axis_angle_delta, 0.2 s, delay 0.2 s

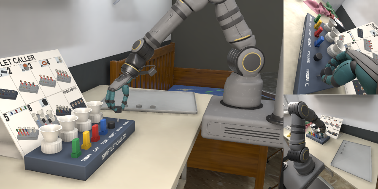R 460 193 94, -1 0 -100, 64 77 -1, 18, tips 13 24 104, 20 54 105, 5 55 105. Base. Camera 68 1139 395, 30 -92 -24, -95 -31 1

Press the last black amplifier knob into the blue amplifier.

position: 0.0 0.2 -0.3; rotation: 0.73 -0.68 -0.05 0.3; gripper: 0.4; thumb: 0.2 2.2 -0.8; index: -0.2 -1.2 -0.4; middle: 0.0 -1.1 -0.4
base: 0.0 0.0 0.0
